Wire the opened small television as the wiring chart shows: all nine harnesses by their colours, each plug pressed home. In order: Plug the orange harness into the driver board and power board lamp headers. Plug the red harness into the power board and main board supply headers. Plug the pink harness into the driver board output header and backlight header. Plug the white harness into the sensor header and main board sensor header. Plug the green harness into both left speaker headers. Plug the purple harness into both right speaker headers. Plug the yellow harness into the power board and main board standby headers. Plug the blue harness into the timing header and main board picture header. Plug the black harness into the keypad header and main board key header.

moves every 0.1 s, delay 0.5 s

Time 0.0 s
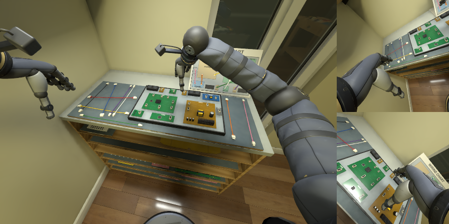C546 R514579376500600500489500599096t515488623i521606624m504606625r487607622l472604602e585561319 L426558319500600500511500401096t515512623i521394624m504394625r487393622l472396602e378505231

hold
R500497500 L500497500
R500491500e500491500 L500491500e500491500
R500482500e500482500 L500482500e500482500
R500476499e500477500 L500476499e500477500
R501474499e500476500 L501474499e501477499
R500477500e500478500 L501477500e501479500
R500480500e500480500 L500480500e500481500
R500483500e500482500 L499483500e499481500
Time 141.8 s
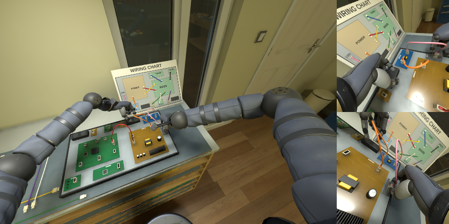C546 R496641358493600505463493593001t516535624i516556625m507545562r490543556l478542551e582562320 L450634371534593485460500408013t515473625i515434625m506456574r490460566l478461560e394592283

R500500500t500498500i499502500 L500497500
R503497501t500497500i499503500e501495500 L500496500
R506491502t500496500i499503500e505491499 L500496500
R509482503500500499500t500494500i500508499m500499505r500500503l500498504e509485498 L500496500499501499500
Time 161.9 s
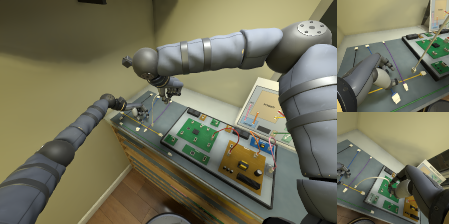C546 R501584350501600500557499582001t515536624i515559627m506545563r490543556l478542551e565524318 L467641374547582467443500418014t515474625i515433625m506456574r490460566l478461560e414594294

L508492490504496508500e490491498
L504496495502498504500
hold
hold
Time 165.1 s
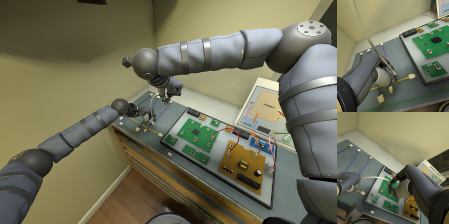C546 R501585350501600500557499582001t515536624i516559627m506544564r490542557l478541552e565524318 L480633363527595487454501411001t515464624i516441625m507456566r490459558l479460553e402593288

Ri501491498m500500501r500500501 Lt502489497m500500499r499499499l500499499
hold
Rm500500501
B500500491
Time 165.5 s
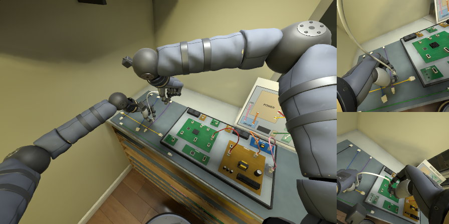C546 R501585350501600501557499582001t515536625i516559627m506544565r490542558l478541553e565524318 L480629363527595487454501411001t515464624i516441625m507455563r490459557l478459551e401591289

B500500476
R502500500 B500500458
L503500500 B500500445
R504500500 L504500500 B500500436
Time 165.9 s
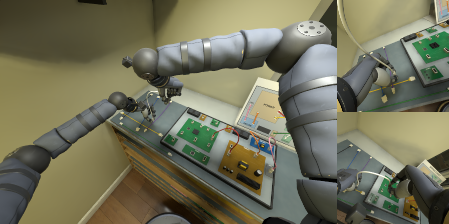C546 R501585350501600501557499582001t515536625i515559627m506544566r490542559l478541553e565524318 L480629363527595487454501411001t516464624i516441625m507455563r490458556l478458551e401591289

B500500434
B500500436
L499499499 B500500444
B500500455
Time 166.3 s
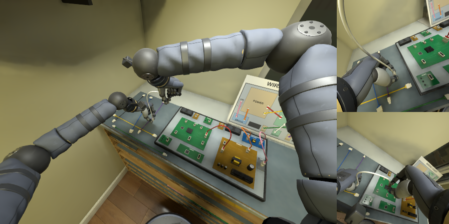C546 R501585350501600501557499582001t515536625i515559627m506544566r490542559l478541553e565524318 L480629363527595487454501411001t516464624i516441625m507455562r490458556l478458551e402591289

B500500471
B500500488
R497500500 L497500500
hold
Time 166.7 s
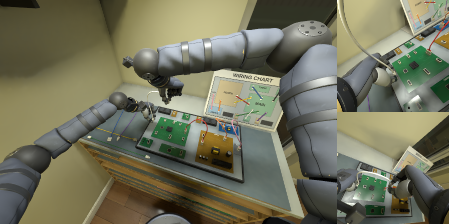C546 R501585350501600500557499582001t515536625i515559627m506544566r490542559l478541553e563524319 L480629363527595487454501411001t516464624i516441625m507455562r490458556l478458551e400591287

hold
hold
hold
R502504502500499501500
